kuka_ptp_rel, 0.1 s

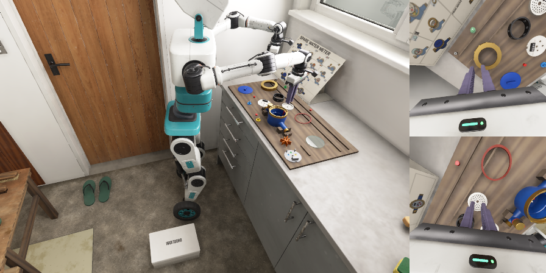R joints 101 -6 -120 40 -59 80 89, 588 -10 972, -1 0 -100, -75 -66 1, 20. L joints 102 42 -97 83 -82 92 -164, 531 259 1024, 0 0 -100, -40 -92 0, 20. Torso joints 399. Base. Camera 58 -1134 1719, 3 74 -67, 100 -3 2

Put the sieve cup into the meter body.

R: PTP_REL {A1 0.02, A2 0.03, A3 0.00, A4 0.06, A5 -0.01, A6 -0.02, A7 0.03}
